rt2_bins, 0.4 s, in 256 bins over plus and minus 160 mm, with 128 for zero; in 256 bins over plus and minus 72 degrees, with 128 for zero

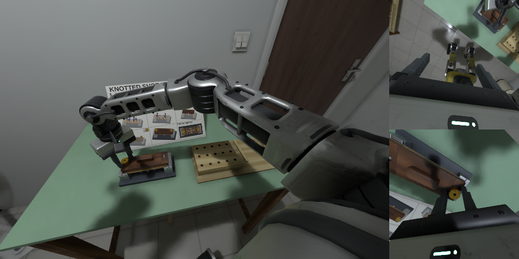R 497 20 88, 0 1 -100, -40 91 1, 34. L 304 156 407, 0 0 -100, 0 -100 0, 110. Base. Head -31 39. Camera 113 -44 472, 67 -40 -63, -52 -86 0

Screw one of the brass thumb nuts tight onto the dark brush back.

0 128 128 128 128 127 139 255 128 128 128 128 128 128 0 128 128 128 128 128
